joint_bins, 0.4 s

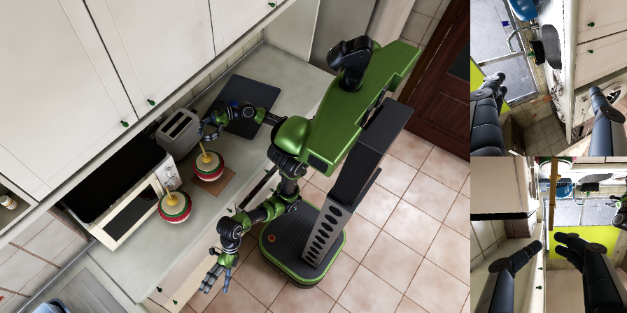R joints -31 10 106 42 -32 -131, 512 225 1207, -3 100 -2, -100 -3 -7, 18, tips 0 -18 145, 12 17 147, -12 17 146. L joints 79 -10 135 -25 -100 4, 66 669 1102, -23 91 -33, -24 -39 -89, 126, tips 0 75 145, 12 -74 147, -12 -74 147. Torso joints 709. Base. Camera -185 769 2382, 37 -39 -84, -77 -63 -5

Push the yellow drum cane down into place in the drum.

129 129 130 126 125 131 37 128 128 128 128 128 128 128 128 128 128 128 128 128 128 128 255 128 128 128 128 128 128 128 128 128 128 128 128 128
